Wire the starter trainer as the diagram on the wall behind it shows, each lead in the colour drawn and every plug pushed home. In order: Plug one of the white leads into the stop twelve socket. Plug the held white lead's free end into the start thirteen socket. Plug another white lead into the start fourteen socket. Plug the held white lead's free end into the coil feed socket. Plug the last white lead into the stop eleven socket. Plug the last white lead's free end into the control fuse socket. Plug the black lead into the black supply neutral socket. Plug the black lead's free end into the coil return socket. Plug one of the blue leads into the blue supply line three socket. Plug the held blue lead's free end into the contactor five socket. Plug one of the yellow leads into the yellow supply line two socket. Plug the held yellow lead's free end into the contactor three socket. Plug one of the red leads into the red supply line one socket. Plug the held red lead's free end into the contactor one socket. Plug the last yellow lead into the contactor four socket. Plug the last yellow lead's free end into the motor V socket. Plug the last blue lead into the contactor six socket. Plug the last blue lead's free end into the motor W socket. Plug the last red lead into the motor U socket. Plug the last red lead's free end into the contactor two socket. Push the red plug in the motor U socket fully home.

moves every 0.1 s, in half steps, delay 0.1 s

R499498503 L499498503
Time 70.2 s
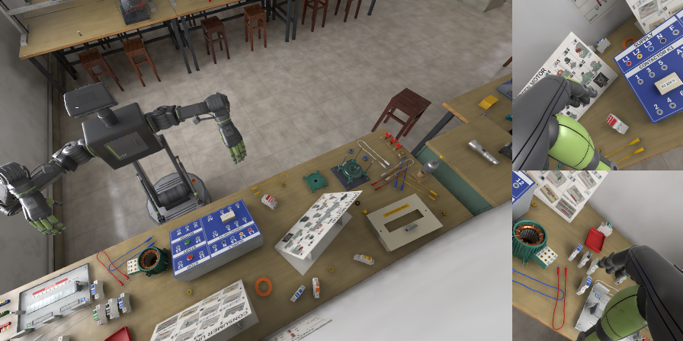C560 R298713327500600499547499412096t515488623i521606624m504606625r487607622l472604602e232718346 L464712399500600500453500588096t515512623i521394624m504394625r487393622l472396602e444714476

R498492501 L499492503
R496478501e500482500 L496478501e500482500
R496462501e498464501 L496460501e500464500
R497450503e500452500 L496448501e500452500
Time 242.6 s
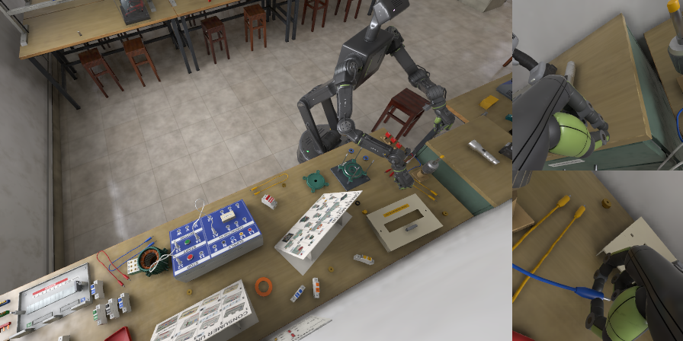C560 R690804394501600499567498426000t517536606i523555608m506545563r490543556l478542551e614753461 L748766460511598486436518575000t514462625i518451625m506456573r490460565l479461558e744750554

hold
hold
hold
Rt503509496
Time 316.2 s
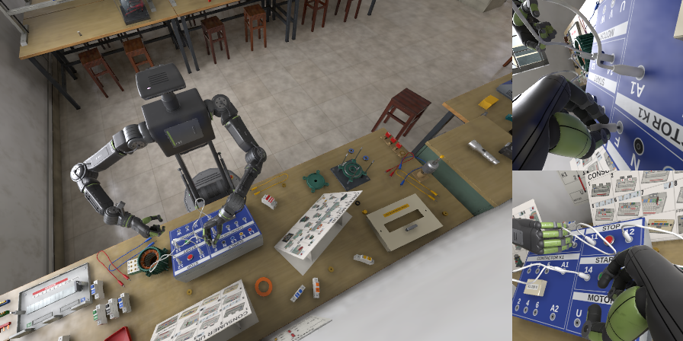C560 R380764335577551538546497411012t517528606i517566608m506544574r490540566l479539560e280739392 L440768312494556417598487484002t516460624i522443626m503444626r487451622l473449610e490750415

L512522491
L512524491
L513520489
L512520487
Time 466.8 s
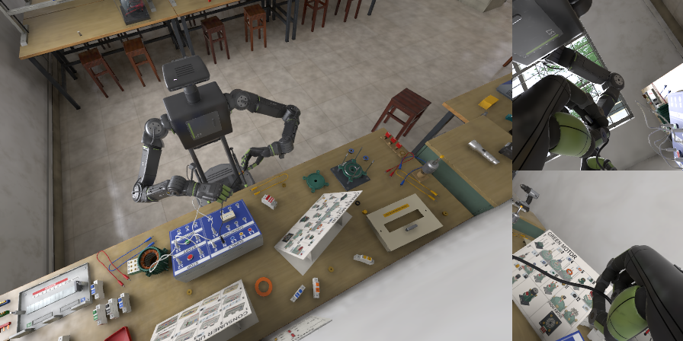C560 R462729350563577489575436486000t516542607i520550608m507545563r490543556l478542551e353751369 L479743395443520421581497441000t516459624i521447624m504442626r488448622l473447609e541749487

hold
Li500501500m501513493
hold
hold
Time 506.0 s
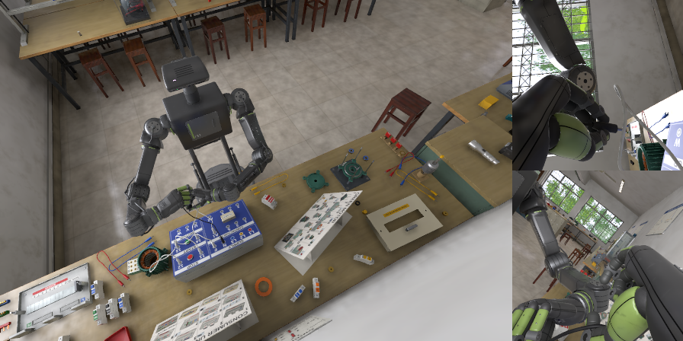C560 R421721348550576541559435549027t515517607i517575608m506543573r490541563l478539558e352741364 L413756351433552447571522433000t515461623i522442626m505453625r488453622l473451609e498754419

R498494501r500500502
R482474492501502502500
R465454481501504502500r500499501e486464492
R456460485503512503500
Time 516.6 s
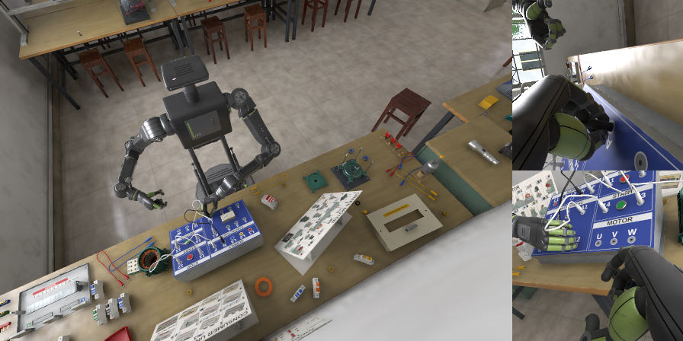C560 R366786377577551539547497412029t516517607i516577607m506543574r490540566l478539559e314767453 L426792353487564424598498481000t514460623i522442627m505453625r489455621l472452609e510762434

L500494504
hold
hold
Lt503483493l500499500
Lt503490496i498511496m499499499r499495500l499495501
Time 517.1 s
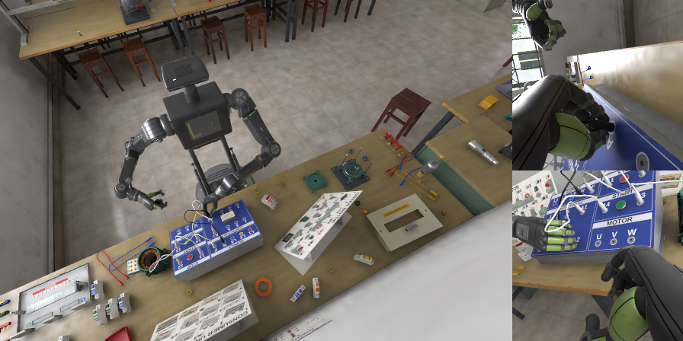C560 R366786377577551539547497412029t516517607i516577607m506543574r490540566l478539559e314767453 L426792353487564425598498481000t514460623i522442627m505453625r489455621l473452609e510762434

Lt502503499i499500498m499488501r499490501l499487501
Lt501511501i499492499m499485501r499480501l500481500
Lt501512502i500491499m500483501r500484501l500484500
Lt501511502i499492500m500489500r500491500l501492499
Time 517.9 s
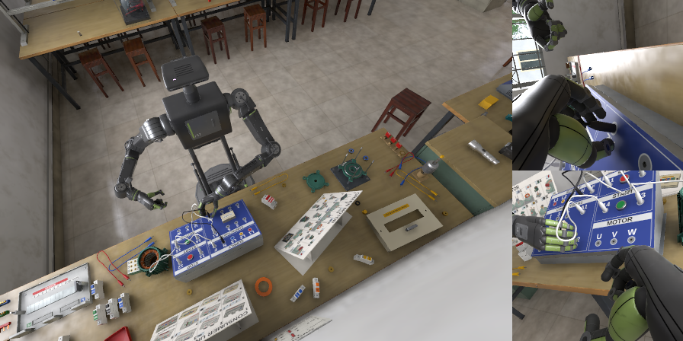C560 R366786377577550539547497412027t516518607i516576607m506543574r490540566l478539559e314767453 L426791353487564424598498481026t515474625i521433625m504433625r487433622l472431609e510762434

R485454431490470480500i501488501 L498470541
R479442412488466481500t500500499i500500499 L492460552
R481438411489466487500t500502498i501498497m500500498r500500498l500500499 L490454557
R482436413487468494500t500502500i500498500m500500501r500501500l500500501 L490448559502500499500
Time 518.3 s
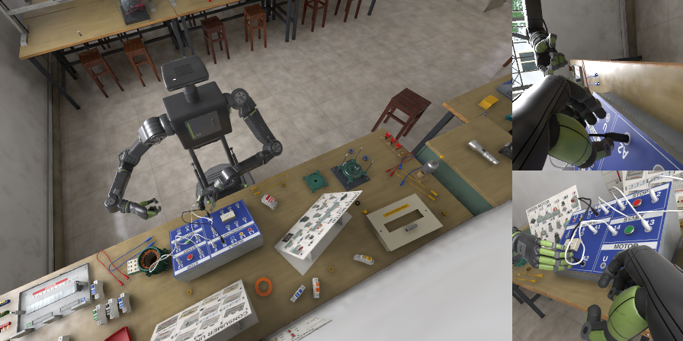C560 R362775360572543554565484426016t517525606i517569607m506543573r490540566l478539559e311765425 L424783363487564424598498481026t515474625i521433625m504433625r487433622l472431609e513763437

R483436416485472501500t500498500i501495500m501500500l501500500 L497444555503498497500
R483436416485480510500t500502499i501490498m500500498r500501498l501500498 L513440536506496493500
R481434417485486516500t500501500i500499500m500501501r500500501l501500500 L532438516508492493500
R483434421483492523500t500506499i500498499m500501500r500500499l500500499 L545434500510490492500
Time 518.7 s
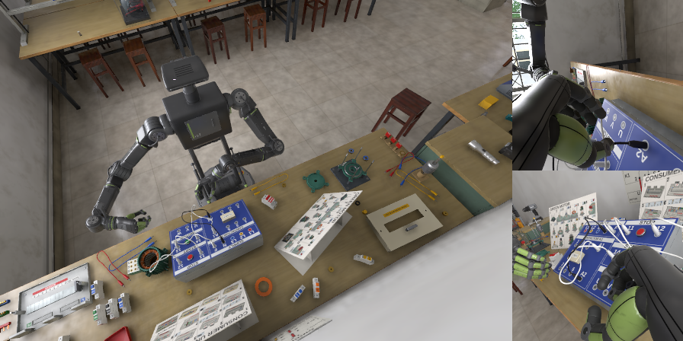C560 R358762342560553561578481440009t517528605i518561606m506543572r490541564l479539558e313753399 L427771371492567426599495485026t515474625i521433625m504433625r487433622l472431609e516758436

R484434423481498529500t500502501i499504502m500500502r500500502l500500502e511422421 L551434494512492491500
R482434425479506534500m500500501r500500501e506418438 L555432492512492493500
R481434428476512537500e511428449 L557432491511492496500
R485438433474518538500 L558430491511494496500
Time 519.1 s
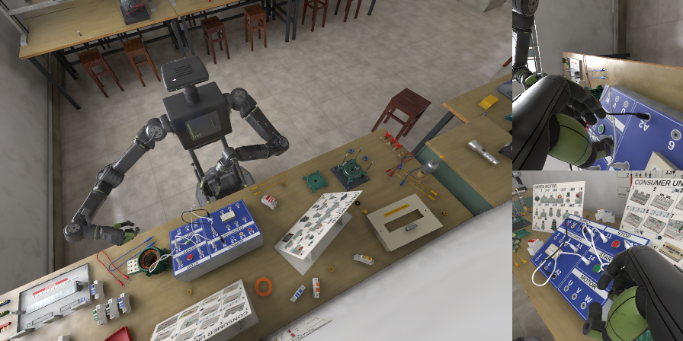C560 R353750325546573551580491441009t517530606i518564608m506543574r490541566l479539560e315736384 L438757369500573432599491490026t515474625i521433625m504433625r487433622l472431609e522747432

R489442436476524539500 L560430490510498498500
R490446440478528538500 L560430488509498501500
R491450443477532536500 L558432489509500501500
R492452445477534534500 L558432491507502502500
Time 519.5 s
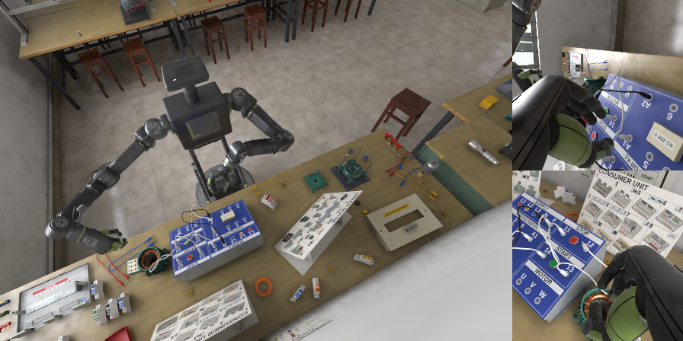C560 R350740310530591530568502427009t517530606i518564608m506544574r490541566l479539560e317727379 L451742367500578438599492491026t515474625i521433625m504433625r487433622l472431609e527736432

R493454447478534532500 L560430490506504504500
R494456451480536531500 L560430490506506504500
R496458450480540531500 L560432490505508507500
R496458450481540529500 L563432491503510507500
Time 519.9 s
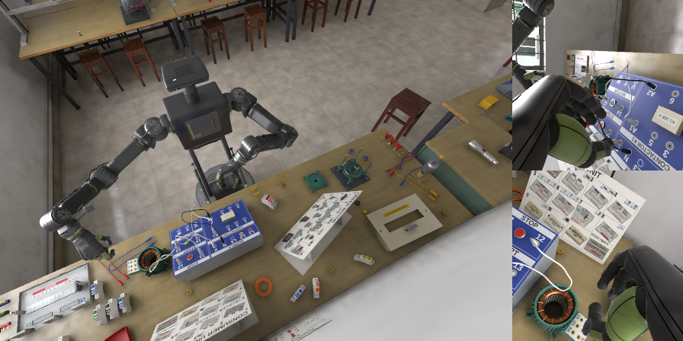C560 R346731298512599510545503411009t517530606i518564608m506544574r490541566l479539560e320722376 L463728365494581441599497486026t515474625i521433625m504433625r487433622l472431609e530729433

R495460453483538528500 L561434492502510506500
R499472470487526518500 L538456494501508504500
R503486490 L513484499
hold
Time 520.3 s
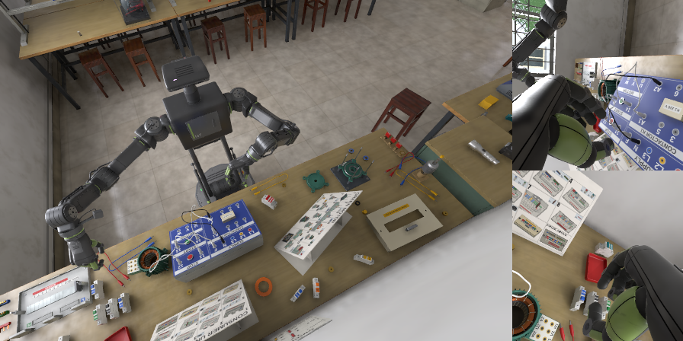C560 R345726290500600501528500404009t517530606i518564608m506544574r490541566l479539560e323720373 L472719363488581443598501480026t515474625i521433625m504433625r487433622l472431609e531724432

R501498504498500501500
R503498503
L503498503
hold
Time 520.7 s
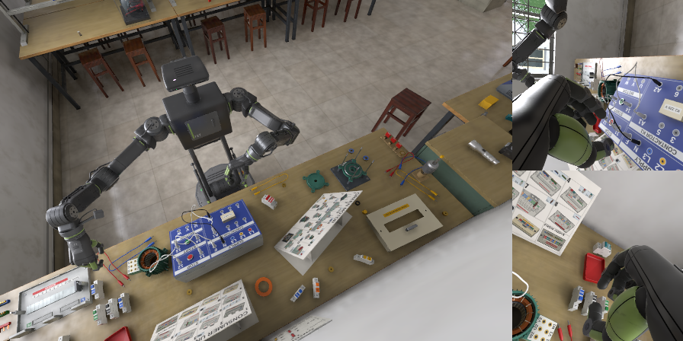C560 R345726290500600500528500404009t517530606i518564608m506544574r490541566l479539560e323720373 L471719363488581443598500480026t515474625i521433625m504433625r487433622l472431609e531724432

R503496503
R504496505 L503498503
R504496505
hold
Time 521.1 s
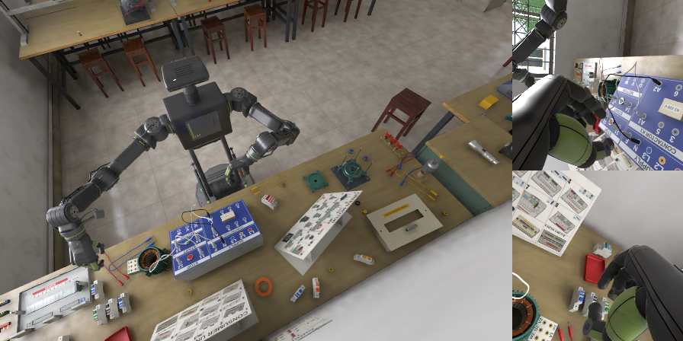C560 R346726290500600500528500404009t517530606i518564608m506544574r490541566l479539560e323720373 L472719363488581443598500480026t515474625i521433625m504433625r487433622l472431609e531724433

hold
B500501500
B501506502
B502514504
B503522506
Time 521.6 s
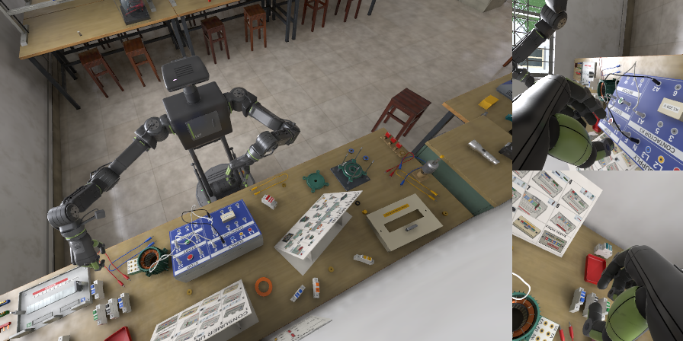C560 R348726290501600500528500404009t517530606i518564608m506544574r490541566l479539560e326720373 L474719364489581443598500480026t515474625i521433625m504433625r487433622l472431609e534724434

B503530507
B504538510
B505544512
B506550513
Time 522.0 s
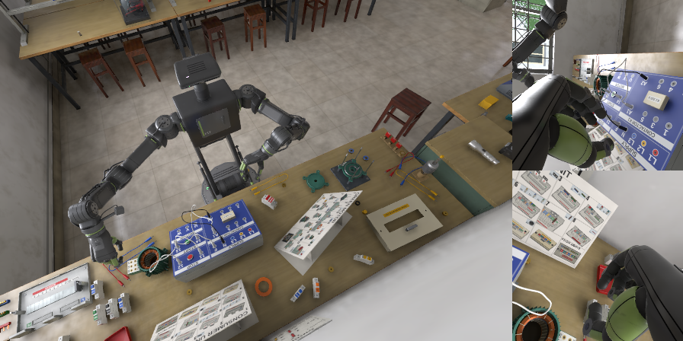C560 R369726294500600500531500405009t517530606i518564608m506544574r490541566l479539560e344720376 L493719371490581442599500483026t515474625i521433625m504433625r487433622l472431609e550724443

B506555514
B507560515
B507564517
B507567518
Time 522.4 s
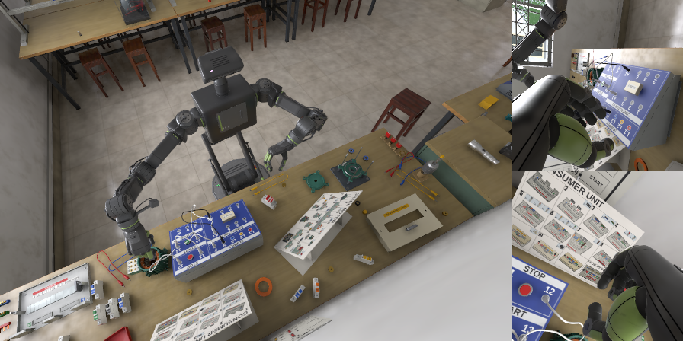C560 R401726300500600500535500406009t517530606i518564608m506544574r490541566l479539560e372720381 L521719383493581442599500488026t515474625i521433625m504433625r487433622l472431609e575724457

B507570519
B508571518
B508572518
B508571519
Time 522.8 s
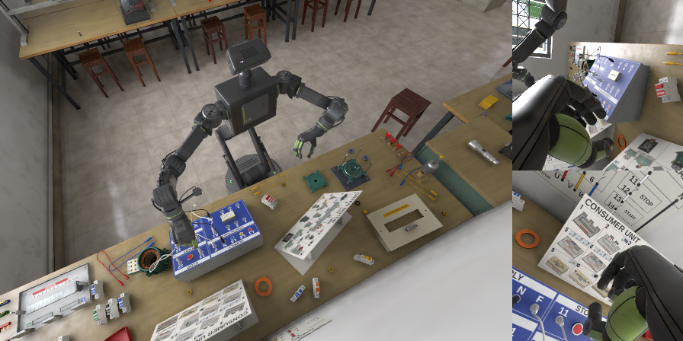C560 R439726309500600500540500408009t517530606i518564608m506544574r490541566l479539560e406720388 L555719399496581442600500493026t515474625i521433625m504433625r487433622l472431609e604724475

B507570519
B507568518
B507565517
B507562516
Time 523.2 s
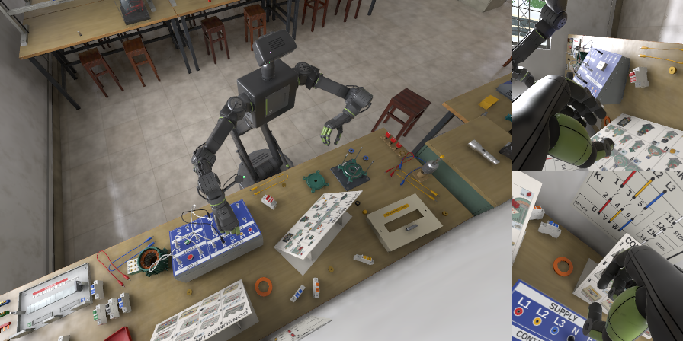C560 R476726321500600500545500411009t517530606i518564608m506544574r490541566l479539560e438720398 L586719416499581441600500499026t515474625i521433625m504433625r487433622l472431609e631724495

B506557515
B506552513
B505545512
R496498501 B505539510
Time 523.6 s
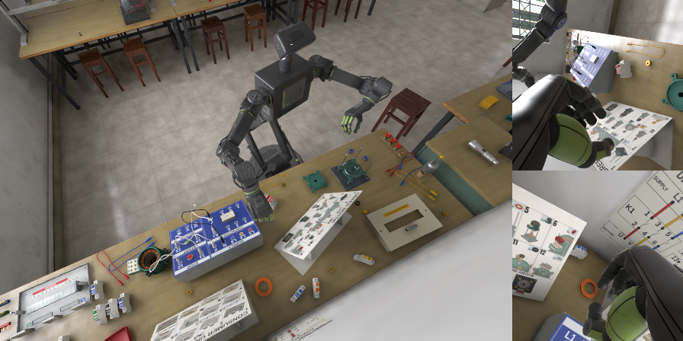C560 R504725331500600500549500413009t517530606i518564608m506544574r490541566l479539560e462720406 L610719431501581441600500503026t515474625i521433625m504433625r487433622l472431609e652724511

B504532509
B503525506
B502517504
B501509502
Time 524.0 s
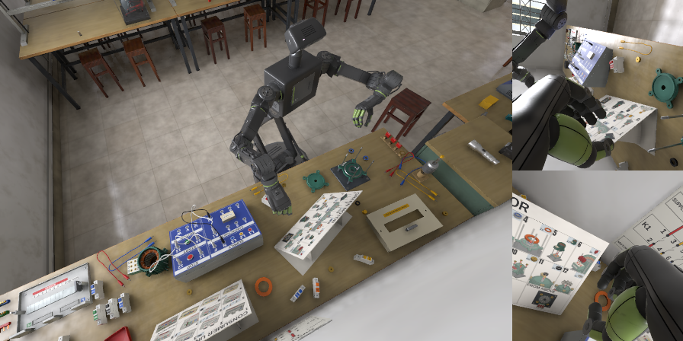C560 R518725336500600500550500414009t517530606i518564608m506544574r490541566l479539560e474720410 L622719438502581441600500505026t515474625i521433625m504433625r487433622l472431609e661724519

B501504502
B502506502
B505513503
B509521506
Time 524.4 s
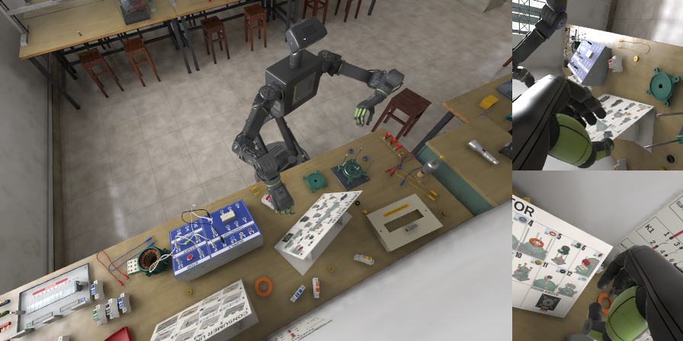C560 R520726336501600500551500414009t517530606i518564608m506544574r490541566l479539560e479720411 L623719439503581442600500505026t515474625i521433625m504433625r487433622l472431609e665724521

B512528509
B515535510
B517542511
B519547513
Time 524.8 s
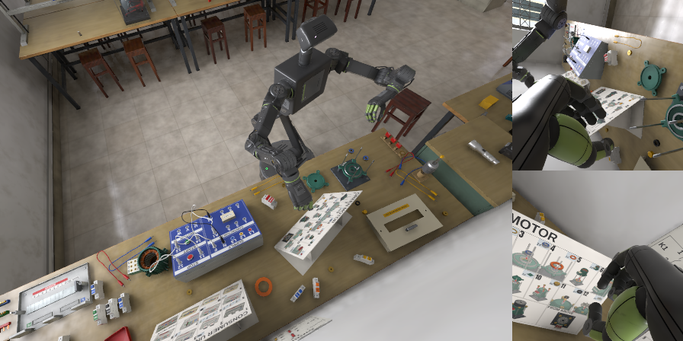C560 R542726341500600500554500416009t517530606i518564608m506544574r490541566l479539560e497720414 L643719446505581442600500508026t515474625i521433625m504433625r487433622l472431609e680725530

B521552515
B523556517
B524560518
B525563518
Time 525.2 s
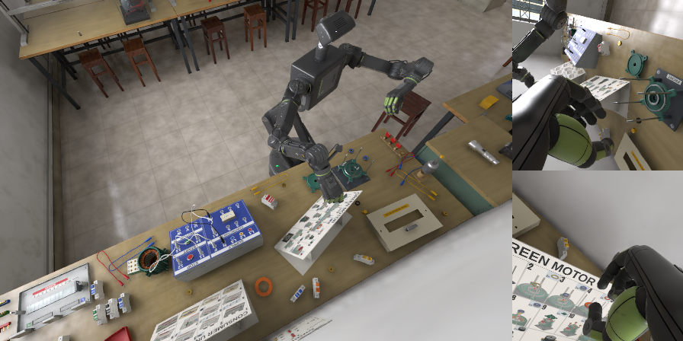C560 R575726348500600500558500418009t517530606i518564608m506544574r490541566l479539560e527720419 L671719459508581442599500513026t515474625i521433625m504433625r487433622l472431609e704724544

B526566518
B527567519
B527567520
B526567519
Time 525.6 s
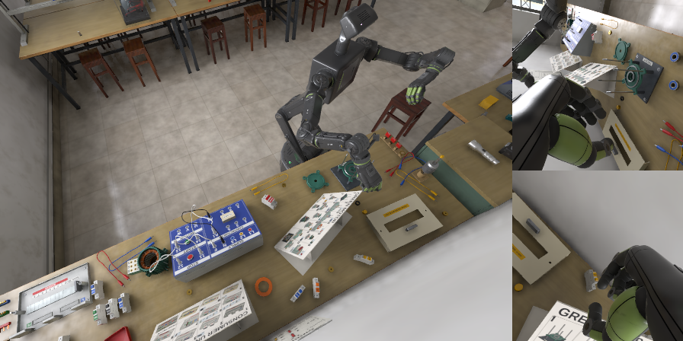C560 R615726360500600500562500422009t517530606i518564608m506544574r490541566l479539560e562720428 L704719476511581443598500519026t515474625i521433625m504433625r487433622l472431609e732724563

B526566519
B526563518
B524560518
B523557517
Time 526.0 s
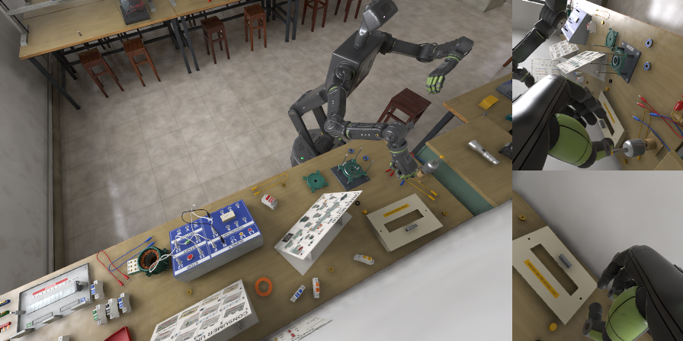C560 R652726374500600500566500425009t517530606i518564608m506544574r490541566l479539560e596720438 L735719494514581443597500524026t515474625i521433625m504433625r487433622l472431609e758724582

B521553515
B519548513
B517543512
B515537511
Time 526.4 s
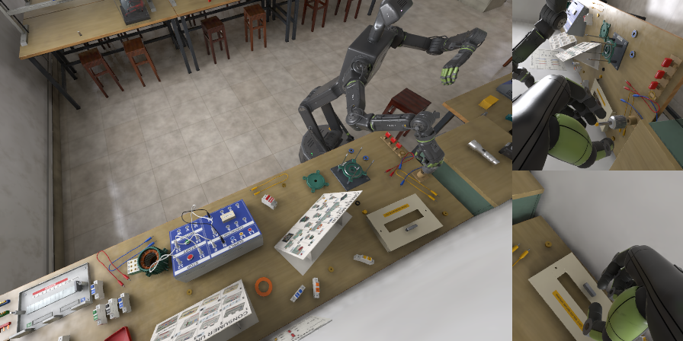C560 R680725386500600500569500428009t517530606i518564608m506544574r490541566l479539560e621720448 L757719509516581444596500528026t515474625i521433625m504433625r487433622l472431609e777724598

B513530509
B510523507
B506515504
B503508502
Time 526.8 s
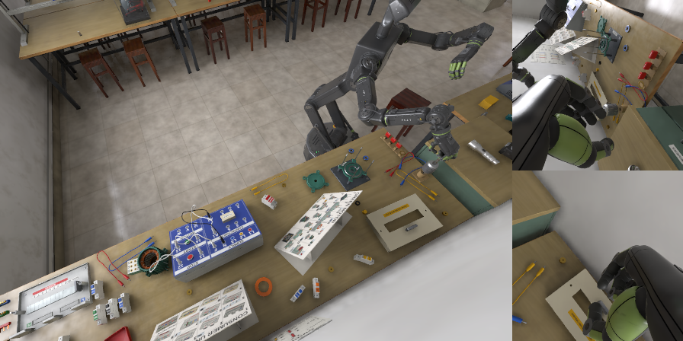C560 R695725392500600500571500430009t517530606i518564608m506544574r490541566l479539560e633720453 L769719517517581444595500530026t515474625i521433625m504433625r487433622l472431609e786724606

hold
hold
hold
hold
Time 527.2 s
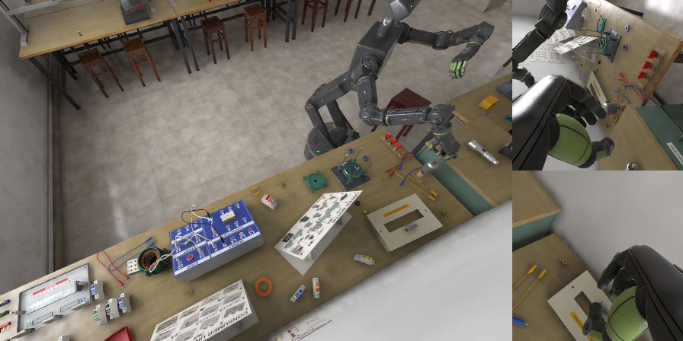C560 R694726392500600500571500430009t517530606i518564608m506544574r490541566l479539560e634720453 L768719517518581444595500530026t515474625i521433625m504433625r487433622l472431609e787724607

hold
hold
hold
hold
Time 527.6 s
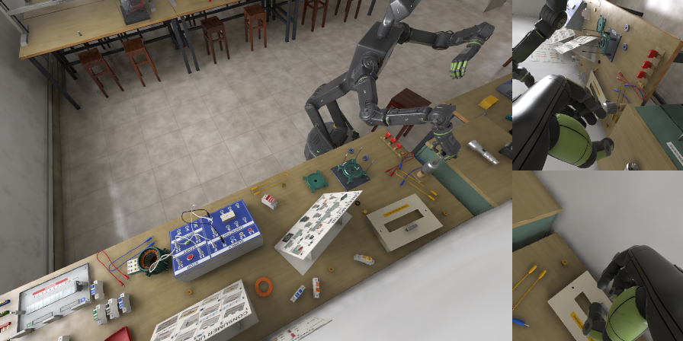C560 R695726392500600500571500430009t517530606i518564608m506544574r490541566l479539560e634720453 L769719518518581444595500530026t515474625i521433625m504433625r487433622l472431609e787724607

hold
hold
hold
Re491486499
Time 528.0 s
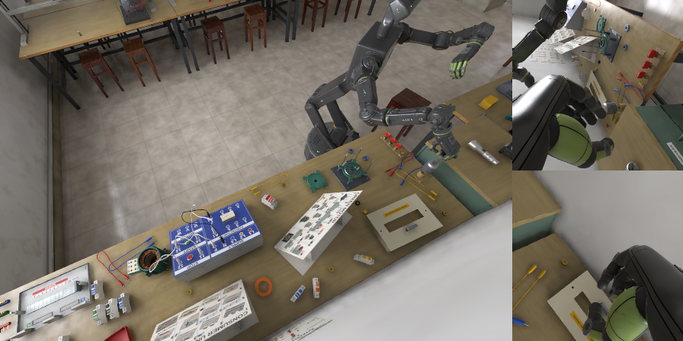C560 R694726392500600500571500430009t517530606i518564608m506544574r490541566l479539560e634720453 L769719517518581444595500530026t515474625i521433625m504433625r487433622l472431609e787724607

Re485484501
Re487484501
Re490488502
hold
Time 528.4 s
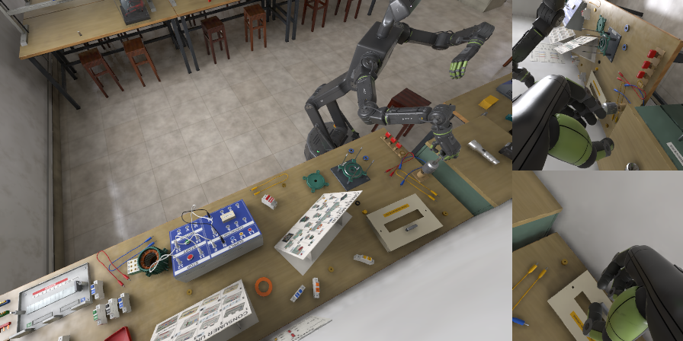C560 R695726392500600500571500430009t517530606i518564608m506544574r490541566l479539560e631717453 L769719517518581444595500530026t515474625i521433625m504433625r487433622l472431609e787724607

hold
hold
hold
R497546508
R496594512
